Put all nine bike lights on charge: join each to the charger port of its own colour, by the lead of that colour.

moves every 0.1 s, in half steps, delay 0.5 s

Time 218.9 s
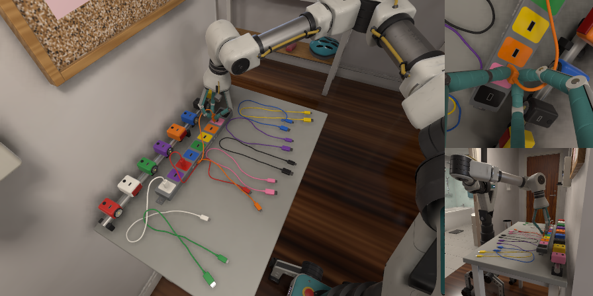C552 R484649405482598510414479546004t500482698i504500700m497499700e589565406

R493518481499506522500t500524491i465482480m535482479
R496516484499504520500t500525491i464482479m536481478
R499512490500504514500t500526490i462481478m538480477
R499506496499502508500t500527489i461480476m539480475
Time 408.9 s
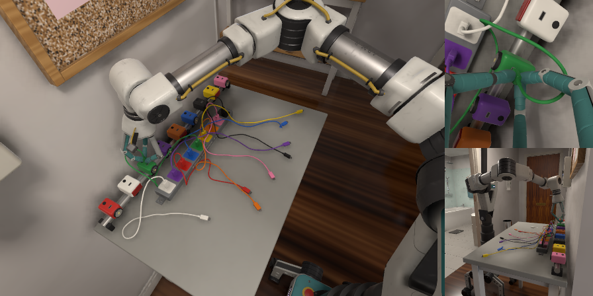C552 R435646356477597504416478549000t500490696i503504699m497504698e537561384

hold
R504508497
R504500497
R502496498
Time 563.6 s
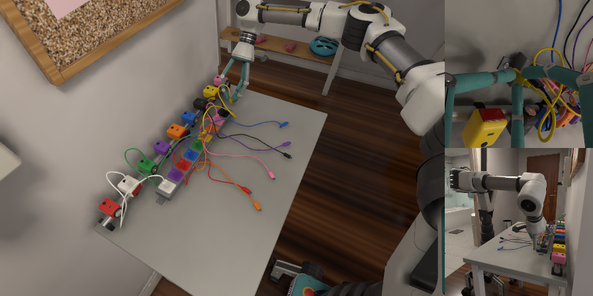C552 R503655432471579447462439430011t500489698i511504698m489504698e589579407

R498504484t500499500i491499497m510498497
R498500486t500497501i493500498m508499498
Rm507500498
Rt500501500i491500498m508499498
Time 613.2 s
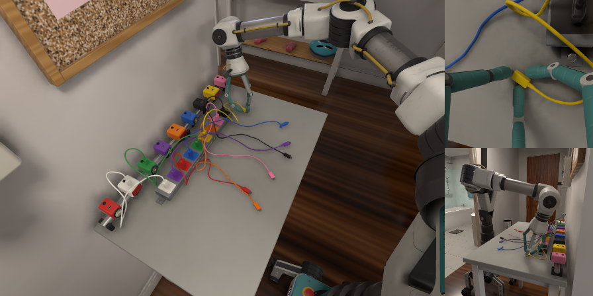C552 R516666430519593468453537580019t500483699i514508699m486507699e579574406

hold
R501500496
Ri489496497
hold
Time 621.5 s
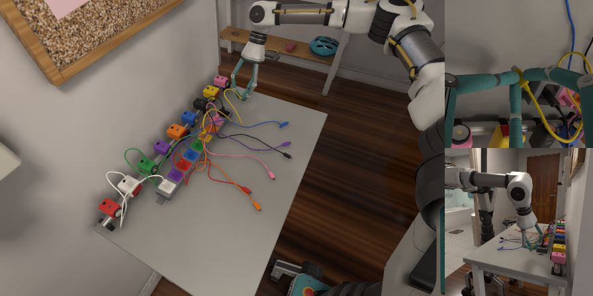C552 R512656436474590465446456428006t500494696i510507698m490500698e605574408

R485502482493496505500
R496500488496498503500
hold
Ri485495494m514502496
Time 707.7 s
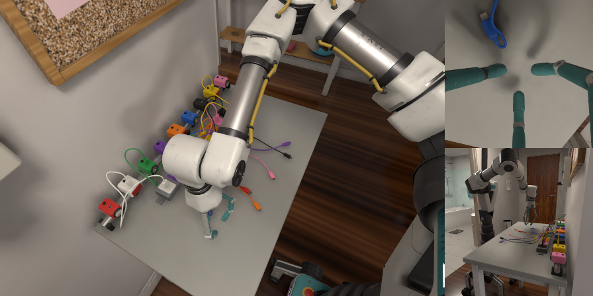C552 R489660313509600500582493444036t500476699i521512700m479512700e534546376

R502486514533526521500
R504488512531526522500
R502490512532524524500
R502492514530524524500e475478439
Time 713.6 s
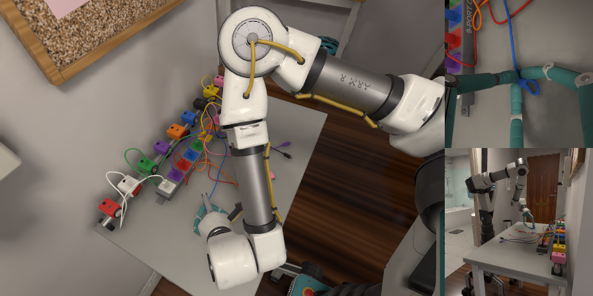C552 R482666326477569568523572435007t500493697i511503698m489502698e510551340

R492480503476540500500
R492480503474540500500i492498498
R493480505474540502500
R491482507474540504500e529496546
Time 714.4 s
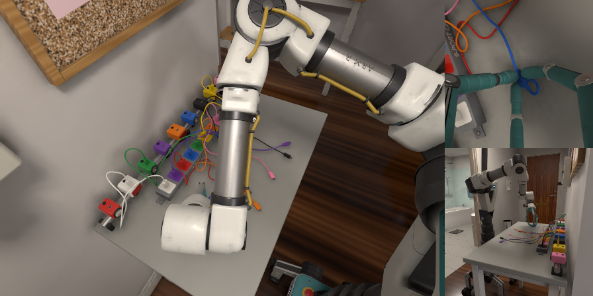C552 R481661327502584554497554416007t500493698i511504699m489503699e517548354

R493486509477540511500
R491486509477540511500
R492488511480540513500
R492488511478540515500
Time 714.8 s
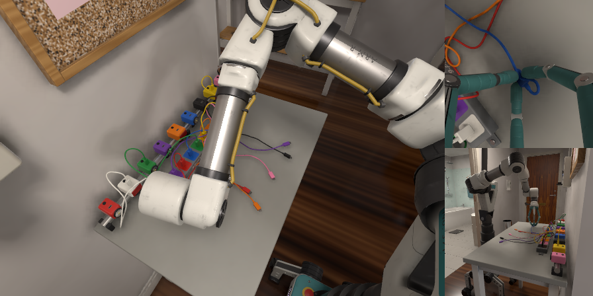C552 R480659327511591539475541412008t500493698i511504699m489503699e522548362

R494490511480540515500
R494492511480540517500e545506544
R494494511483540519500
R494494511483540521500
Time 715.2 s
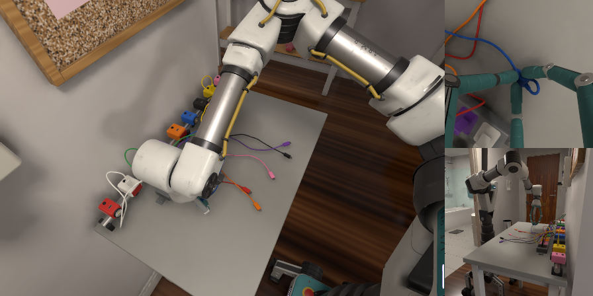C552 R479657328513596523453526416008t500493698i511504699m489503699e528549371

R496494511485538520500
R495496509485538520500
R493496509487540522500
R495498509487540522500
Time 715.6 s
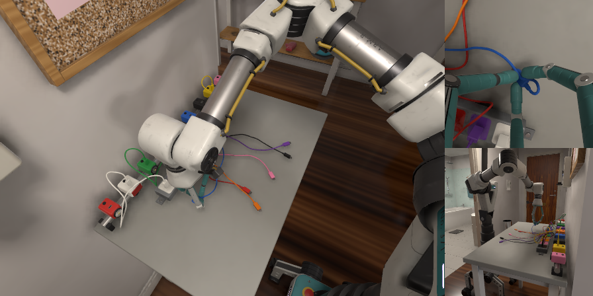C552 R477656329508599508432511428008t500493698i511504699m489503699e536550380

R495498507489540524500
R495500507491540524500
R495500505494540525500e541514528
R495500507494540525500
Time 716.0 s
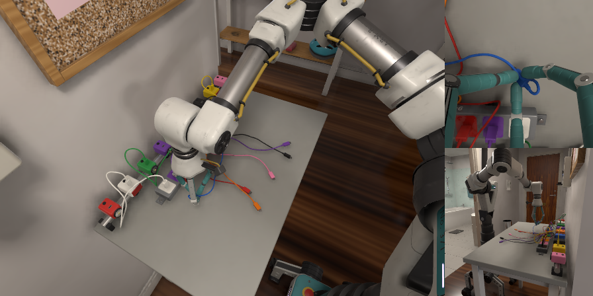C552 R475655331497600498417496445008t500493698i511504699m489502699e545551387

R497500505496540527500
R495502505496540527500
R493504507498540527500
R487504510500538526500
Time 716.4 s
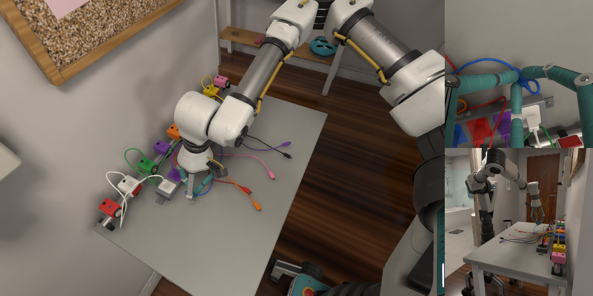C552 R473655333482598493408481467008t500493698i511504699m489502699e553554393

R483506511502538526500
R481508511504540526500
R485508506504540526500
R488506502506540525500e475544494
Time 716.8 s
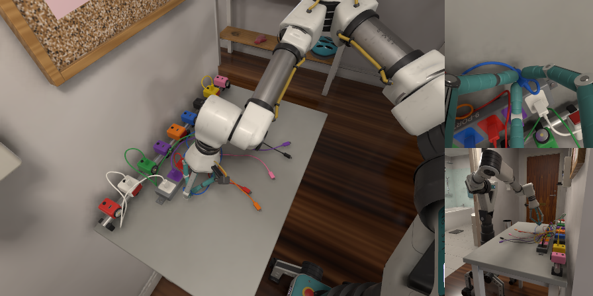C552 R471655334466594497406466490007t500493698i511504699m489502699e558558397

R493506497508538525500e463540485
R497504494507536523500
R499504494507532521500
R499502496507528517500
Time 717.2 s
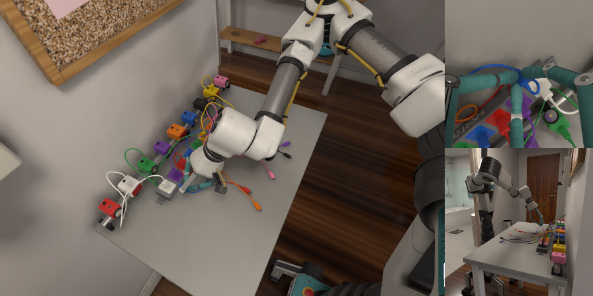C552 R468656337453588506413452511007t500493698i511504699m489502699e559565398

R499500496506520511500
hold
hold
R500498498502502502500
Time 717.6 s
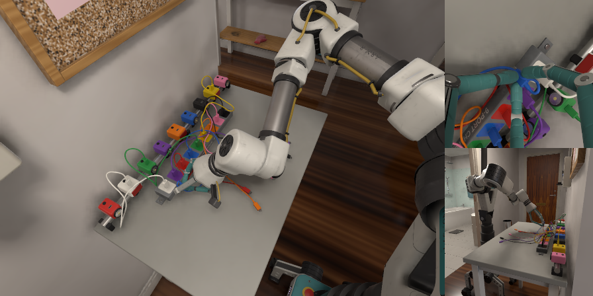C552 R465657338444580521425440528007t500493698i511504699m489502699e553572396

hold
hold
hold
R496502501500500498500
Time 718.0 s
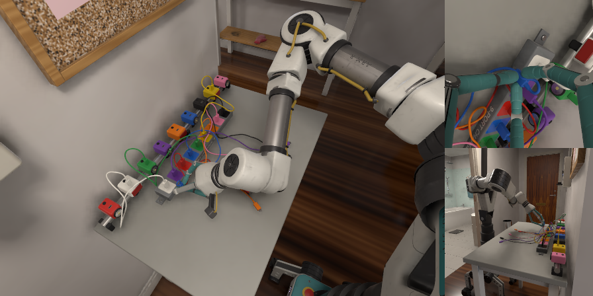C552 R465657339441575531434433535007t500493698i511504699m489502699e547577393

R491506505
R487510506
R487514506498500498500
R489512506
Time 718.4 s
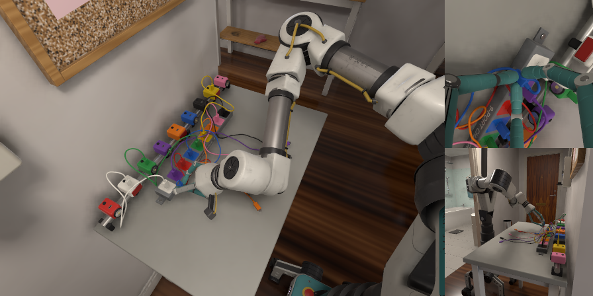C552 R465657339441574532435433535007t500493698i511504699m489502699e547577393

R491510505500500498500
R492506503
R492504501e498494498
R492500501e500494500
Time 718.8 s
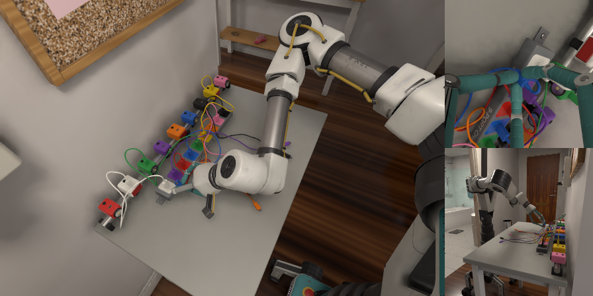C552 R463659340441575532435433536007t500493698i511504699m489502699e547577393

R494498501500500500500t500501500i491498497m509499498
Rt500503499i489497497m511498497
Rt500505498i488497496m512497496
Rt500506498i486496495m514496495
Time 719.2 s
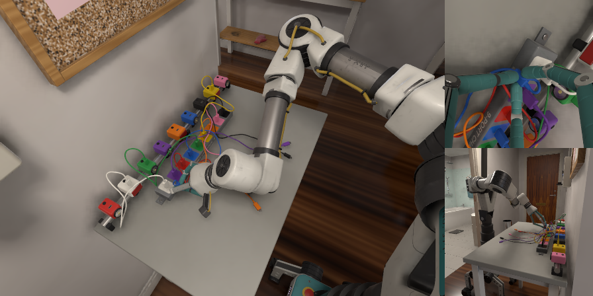C552 R461661341442575531434434536007t500493698i511504699m489502699e546578393

Rt500507498i485495495m516496495
R498500500503500504500t500508497i483494494m517495494
R498504500505500509500
R500506498506500511500
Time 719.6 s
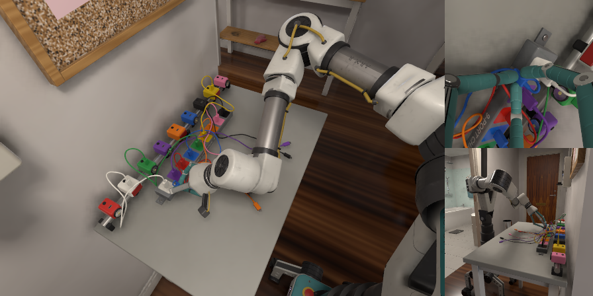C552 R461661341442576531433435536007t500492698i511502699m489502699e546578393

R498506498506500513500t500507498
R498504498505500509500
hold
hold
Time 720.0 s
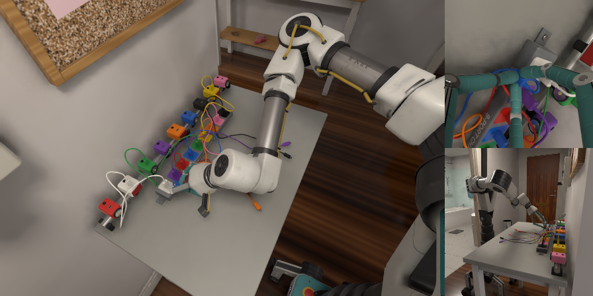C552 R461661341442575531434434536006t500493697i510502699m489501699e546578393

hold
R494502503i484495494
R494502503500502502500t500503499i488497496m512498496
R492502503t500496501i497502499m504503499
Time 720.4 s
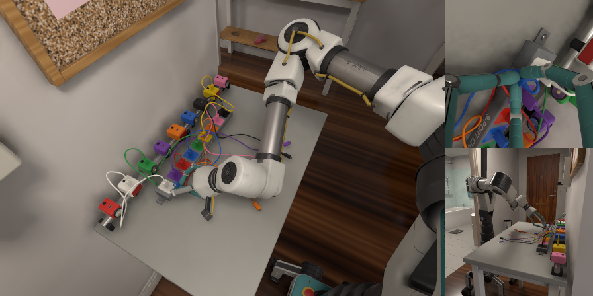C552 R461662341437570534438429533005t500494697i510502699m489501699e546581392

R490500503t500491503i502506501m498506501
R489496506499500496500t500491503i503507501m497507501
R487494506497500492500t500491503i503508502m497508502
R485492508494500487500t500493502i503509502m498509502
R483492511489500481500t500494501i503510502m498510502e507464503
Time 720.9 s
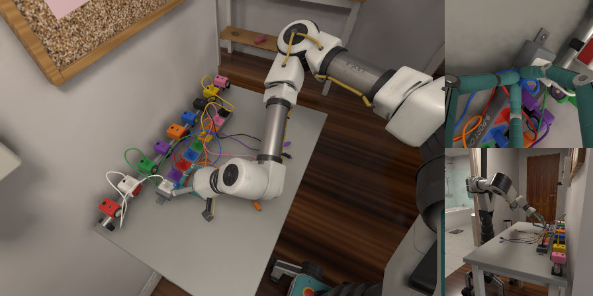C552 R461662341437570534439428533005t500494697i510502699m489501699e546582392

R481492511487500478500i503511503m498510503
R481492511486502476500i504512503m499502500
R487492506487500478500t500501500i501501501m500497500
R490490503489500481500t500504499i499496499m501496499
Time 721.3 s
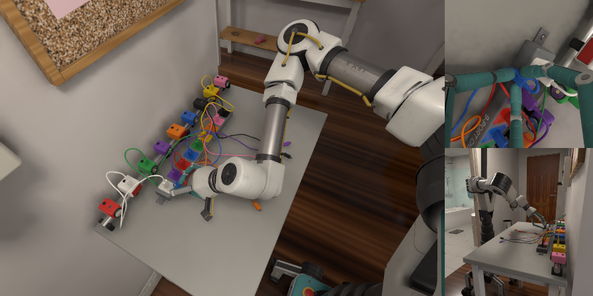C552 R461661341438571533437430534012t500487699i512502698m488502698e546581392

Rt500506499i498495499
Rt500507499m501498500
Rt500508499
Rt500509498
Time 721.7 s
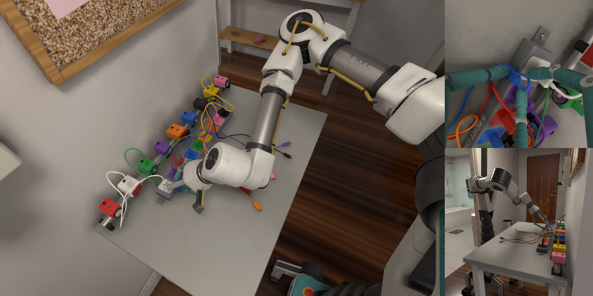C552 R459661342449581528429442539027t500478701i515513700m486512700e546574393

Rt500510498
Rt500511497
Rt500512497m500499499
hold
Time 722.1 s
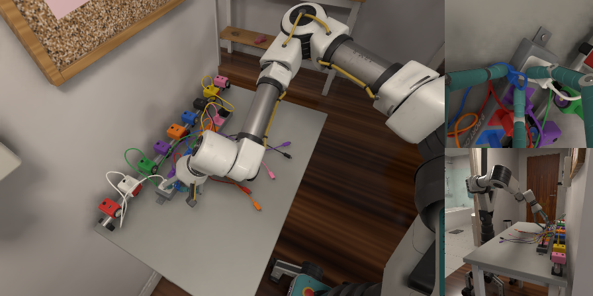C552 R458661342455586524425448541023t500478701i514508700m486508700e546572392

Rt500512497
Rt500513496
hold
Rt500513496
hold
Rt500513497
hold
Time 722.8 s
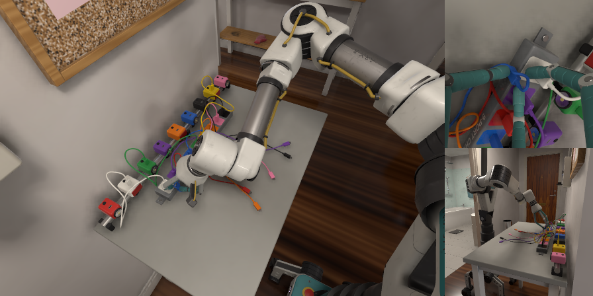C552 R459661342455586524424449541020t500481700i513508700m487507699e546572392

hold
Rt500513496
hold
Rt500513496
Rm500500501
hold
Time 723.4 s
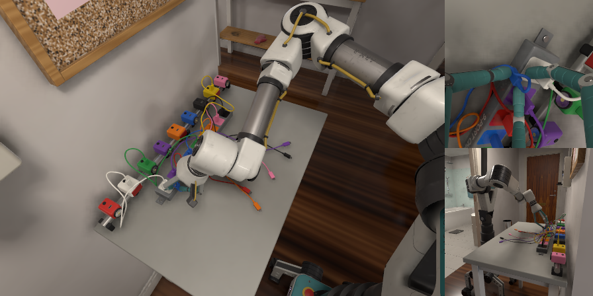C552 R459661342455586524424449541019t500483700i513508700m487508699e546572392

Rt500513497
hold
hold
Rt500513496
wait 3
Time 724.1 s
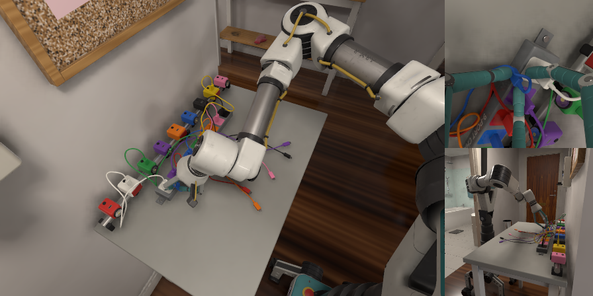C552 R459661342455586524424449541018t500484699i513508700m487508700e546572392

hold
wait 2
Rm500500499
hold
hold
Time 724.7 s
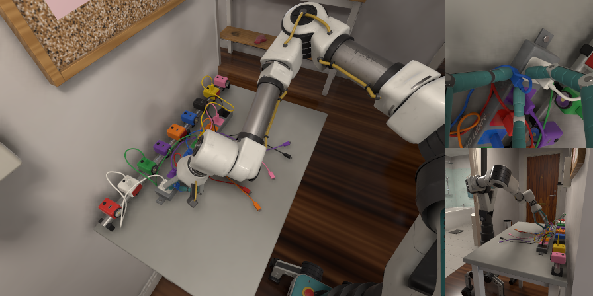C552 R459661342455586524424449541018t500485699i513508700m487508700e546572392

hold
Rm500500501
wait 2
Rt500512497
hold
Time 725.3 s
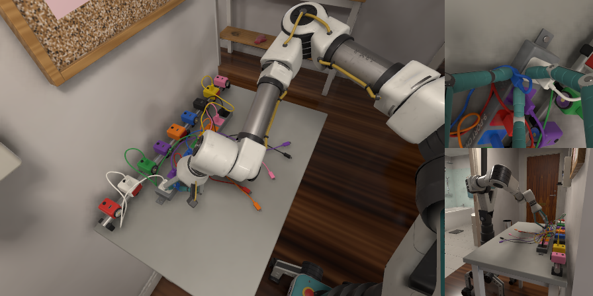C552 R459661342455586524424449541018t500485699i513508700m487508699e546572392

hold
hold
hold
hold
Rm500500499
hold
hold
hold
Rm500500501
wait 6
R491496505498502498500
R489496508493502497500
R487496510489500494500
R486494512485500494500m499499500
R486492512481500493500
R486492512481500493500
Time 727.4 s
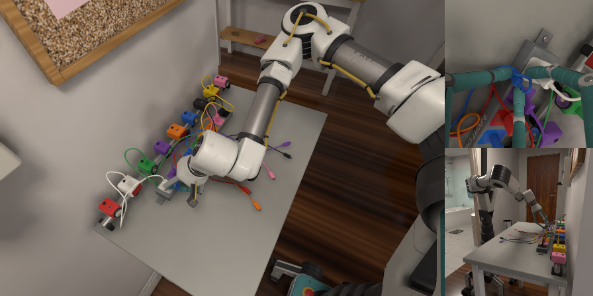C552 R459661342455586524424449541018t500485700i513508700m487508700e546572392

R486492512481500493500t500514496
R487492510485498494500t500515496
Rt500516495m498501501
R489494508496500499500
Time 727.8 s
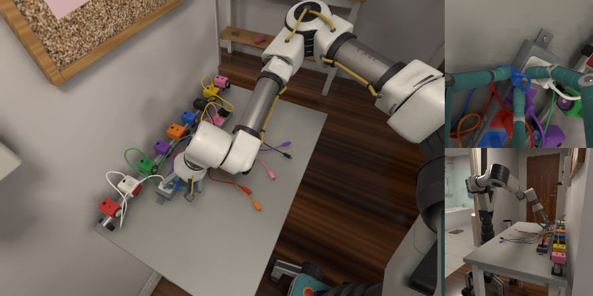C552 R459661342459590518422456544018t500484700i513508700m487508699e548571393

Rt500517495
Rt500517494
Rt500518494m498502501
hold
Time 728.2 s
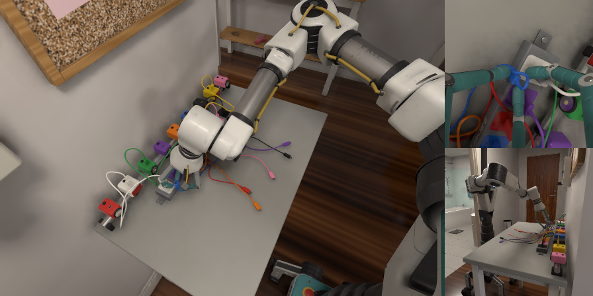C552 R458660343464593507420465548019t500482701i513508700m487507699e551570395

Rt500518494m498502502
Rt500519494
R491496505501500506500t500506498i496497500m503498500
R491496507499502508500t500502500m506496500e518500510
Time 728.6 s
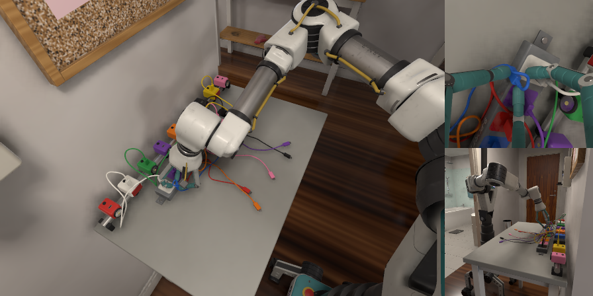C552 R458660343466594506419467549019t500482700i513508700m487507699e551570395

R493496507497502508500t500501500i496497500m506496499
R497496505t500503499i495497500m505497500
Rm505497500
R498498500501500504500t500505499i495498500m505497500
